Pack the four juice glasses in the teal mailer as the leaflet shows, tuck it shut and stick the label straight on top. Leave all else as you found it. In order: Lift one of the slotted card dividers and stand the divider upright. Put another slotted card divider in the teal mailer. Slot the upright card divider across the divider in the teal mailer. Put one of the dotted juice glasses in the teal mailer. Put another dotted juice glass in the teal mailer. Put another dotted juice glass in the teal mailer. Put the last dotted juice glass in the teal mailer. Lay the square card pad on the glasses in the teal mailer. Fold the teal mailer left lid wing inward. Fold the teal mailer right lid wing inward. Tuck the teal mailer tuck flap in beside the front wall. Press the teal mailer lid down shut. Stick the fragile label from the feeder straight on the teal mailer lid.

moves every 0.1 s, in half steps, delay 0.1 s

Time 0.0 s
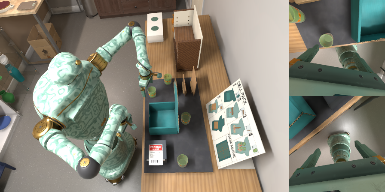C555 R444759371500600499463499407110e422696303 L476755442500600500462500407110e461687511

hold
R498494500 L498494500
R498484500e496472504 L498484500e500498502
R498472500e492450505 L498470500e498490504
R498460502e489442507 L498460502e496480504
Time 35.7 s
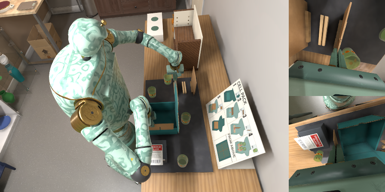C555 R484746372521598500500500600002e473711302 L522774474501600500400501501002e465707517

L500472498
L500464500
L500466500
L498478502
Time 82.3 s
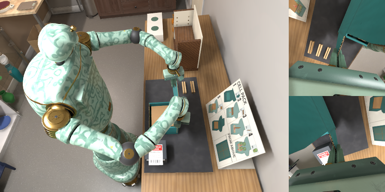C555 R517737365502600505597499478002e464689313 L516740433500600495402499479002e466682488

R477496512500550502500 L477498488500448502500
R479496515500552502500 L477498486500448502500
R479498515500550500500 L479498487500450502500
R479498517500550500500 L479498485500448502500
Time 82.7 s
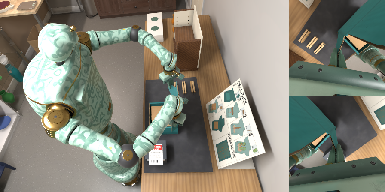C555 R513737367503600504583500444002e463688311 L512740431503600495417500445002e466680490

R481496519500550500500 L481498483500448502500
R485498521500550500500 L483498481502450502500
R487498521500550500500 L485498481502450502500
R486498523500550500500 L485500479500450502500
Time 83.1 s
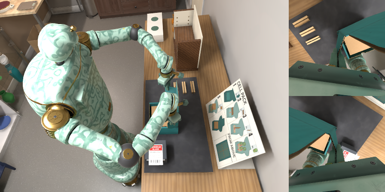C555 R509737371505600503557500418002e464685311 L508739427504600497443500418002e467678489

R486498523500548496500e505498510 L483502479498450498500
R484502523501548490500 L481504479499450492500
R480506523503548484500 L477508478497454486500
R477510520503544478500 L475514480497456480500
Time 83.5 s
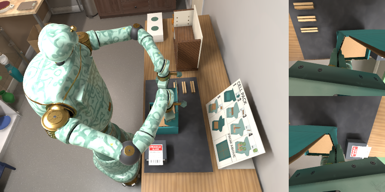C555 R506737376508600501523499403002e465684313 L505740423508600499477501403002e468675487

R471516516504536470500 L469522484496464472500
R467524512503526462500 L467528490494474464500
R466532506501514456500 L464536498497486458500
R466536500499502454500 L464542502499496454500e487550507
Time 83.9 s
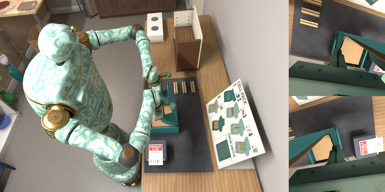C555 R500741379530595500497501400002e464687310 L499743419530595500503500400002e467677488

R468538496497496458500 L468542506503502458500e488554501
R474536496495494462500 L472542506505504462500
R480530495496496470500 L480534507504506470500
R486520497495496478500 L486526505503504478500
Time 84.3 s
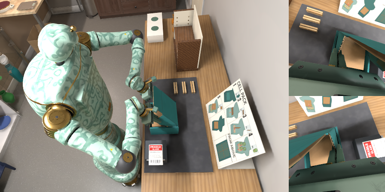C555 R494749379560580500499501400002e459697308 L493751419561580500501499400002e465687488

R492510497 L490516505
R498502500498500498500 L494508504
hold
hold
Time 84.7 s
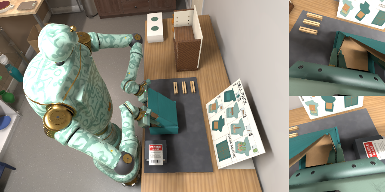C555 R492752379569573500501499400002e457701308 L491754419569572500499501400002e464692488

R500500498500502502528 L498504504500500502500
hold
R500500500
R500498502500500500500
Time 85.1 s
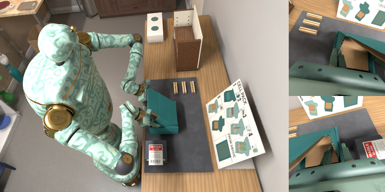C555 R492752378568573500500499400030e456701308 L491754419569572499499500400002e464692488

R496496502
R480480501
R464464500502500502500
R452462499505504510500
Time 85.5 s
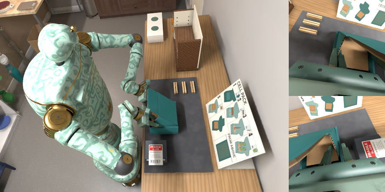C555 R490749378568573500501500400030e456701307 L491754419569572499499500400002e464692488

R450470497511512519497
R446482492518518531500
R442490492523522540500
R440490492527524544500 L498504502
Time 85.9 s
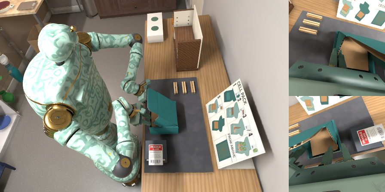C555 R479744377555584503491509401027e455701305 L491754419569572499499500400002e464692488

R440490492529526546500
R438488492529526548500
R438488492529526546500
R444486492531524546500
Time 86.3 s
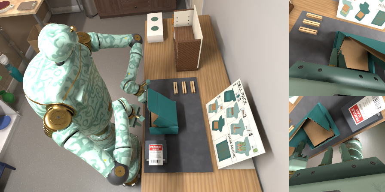C555 R466741375526595514468522408027e452698298 L491754419569572500499501400002e464692488

R454484495535522544500
R474482498541518539500
R496482502548516531500
R520480503553512524500
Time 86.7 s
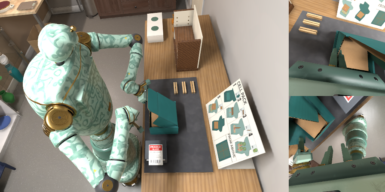C555 R458738374502593537447532421027e443697286 L491754419569572500499501400002e464692488

R536478502555510518500
R546476503559510514500
R550476501559510512500
R550476501559510510500
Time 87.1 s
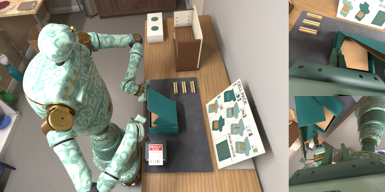C555 R466733375494570571437552443027e430698277 L491754419569572500499501400002e464692488

R550474499559512510500
R550474499557512512500
R550474497557510512500
R546474497553510510500
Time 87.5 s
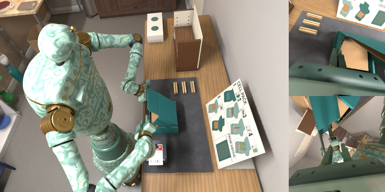C555 R477728375495535594429564472027e423704278 L491754419569572500499501400002e464692488

R540478497548508507500e489556539
R530484498536506506500e489556543
R520488499526504506500e489546537
R512492501516504503500e492530526
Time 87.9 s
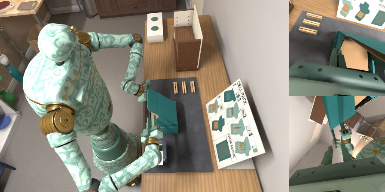C555 R485723374499505600424565496027e421716285 L491754419569572500499501400002e463692488

Re495518516
hold
Re495510510
hold
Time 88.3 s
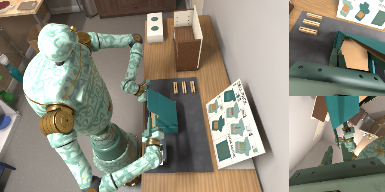C555 R486723374500500600424565500027e420720289 L491754419569572500499501400002e463692488

hold
hold
R497500514
R496500530
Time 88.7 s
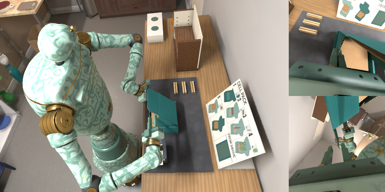C555 R486723374500500600424564500027e419721290 L491754419569572500499501400002e463692488

R495498538500500498500
R497498538
R500500536
R498500532
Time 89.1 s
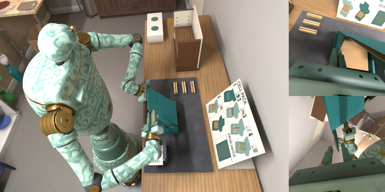C555 R485723382500500600424565500027e420723293 L491754419569572500499501400002e463692488

R499500520
hold
R500498502
R500498500500500500473
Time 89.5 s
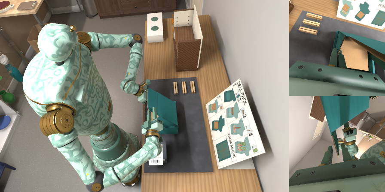C555 R485723385500500600424565500027e422724295 L491754419569572500499501400002e463692488

hold
hold
hold
hold
hold
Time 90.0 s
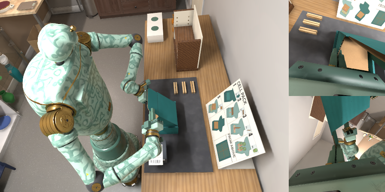C555 R485723385500500600424565500002e422724295 L491754419569572500499501400002e463692488

L498502504500498504528
hold
hold
hold
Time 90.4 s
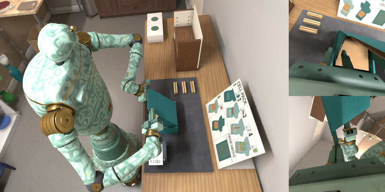C555 R485723385500500600424565500002e422724295 L490755419568573500500500400030e463692488

L490488501
L472470500
L463464510504508502500
L466474526507520509500
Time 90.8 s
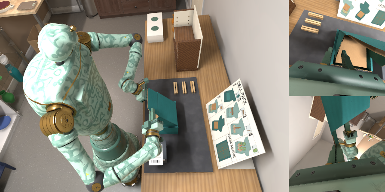C555 R485723385500500600424565500002e422724295 L487751420568573500499500400030e463692488

L477490545509534515540e483448569
L484504559511546519540e466438592
R496502502500500494500 L488510565513552521540e451436599
R492506501499500484500 L488510565514556523533e446434589
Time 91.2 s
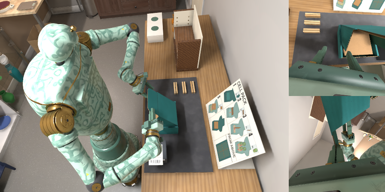C555 R485723385500500600425566500002e422724295 L482749430558581488472506404072e459682502

R488510501500500474500 L490502555514556523500
R486514501498500464500 L497494542517554521500
R486518501499500454500 L506484526521554519500
R486522501499500450500 L513476509523554518500
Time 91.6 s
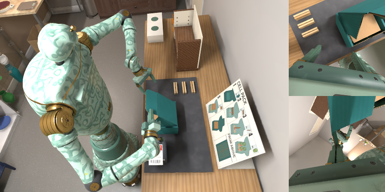C555 R483725385500500600441581500002e419726296 L481750441537590479435509425096e450669516

R486524501500500446500 L518468495525554516500
R490524501500500444500 L521464489527554514500
R492526501500500446500 L521462485527554514500
R494526502500500446500 L523460486527554514500
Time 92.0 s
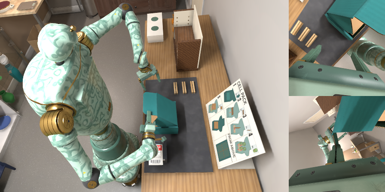C555 R480730385500500600476597500002e414731300 L485743440519597485410511458096e454656511

R496526500500500446500 L522464475525550514500
R500526500500500446500 L521468457523546512500
R502528502500500446500 L515474433517534509500
R504528502498500446500 L506484406510520505500
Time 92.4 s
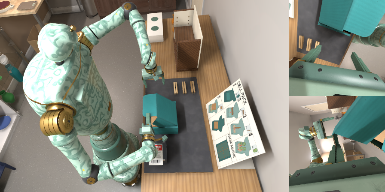C555 R479735385500500600516599500002e411735306 L489736433506600497400506494096e462648497

R506526500498500446500 L501494390504508502500e535490392
R508524501500500446500 L500498386
R510522501500500448500 L499500398
R512522503499502452500 L500500414
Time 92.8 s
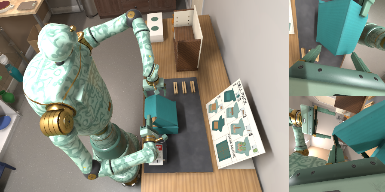C555 R480740385499500600554584501002e410737312 L490734410504600500400504500096e469646475

R512516503499502460500e504510530 L500500444
R510514503500502468500 L500500472
R508508503501502480500 L501500492
R504504502501502492500 L500500498
